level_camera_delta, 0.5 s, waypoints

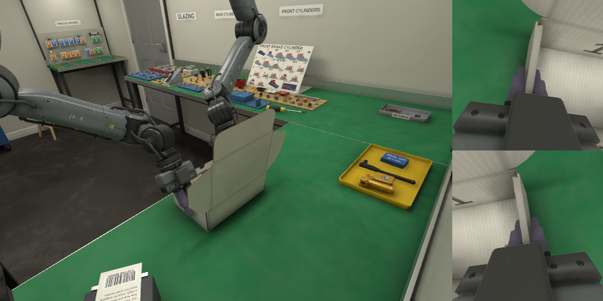R -119 461 487, 37 85 -38, -72 0 -69, 14. L 41 461 644, 36 85 -38, -72 0 -69, 14. Base. Camera 498, -3 50 86, 100 6 0

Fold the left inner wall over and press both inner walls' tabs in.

R500514500500500500498 L501514501500500500498 B500500500
